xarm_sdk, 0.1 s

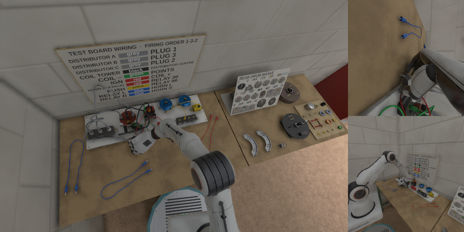R 600 344 6, 46 45 -76, -78 62 -10, 9, tips 24 45 155, 25 89 156, 9 61 105, -14 58 93, -30 56 85. Base. Camera 300 244 989, 42 -14 -89, -9 -99 11
arm.set_servo_cartesian([600.2, 344.3, 5.8, -172.3, 39.8, -123.7])
arm.set_gripper_position(58)
arm.move_thumb(23.9, 44.5, 154.9)
arm.move_index(24.9, 88.8, 156.3)
arm.move_middle(8.9, 61.4, 105.1)
arm.move_ring(-13.9, 57.6, 93.2)
arm.move_little(-30.1, 55.7, 84.7)
base.move(0.0, 0.0, 0.0)

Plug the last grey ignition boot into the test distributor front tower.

arm.set_servo_cartesian([599.5, 343.7, 5.7, -172.3, 39.8, -123.6])
arm.set_gripper_position(19)
arm.move_thumb(23.9, 49.5, 154.9)
arm.move_index(24.9, 84.8, 157.3)
arm.move_middle(8.8, 61.4, 104.9)
arm.move_ring(-13.9, 57.5, 92.7)
arm.move_little(-29.7, 55.8, 84.7)
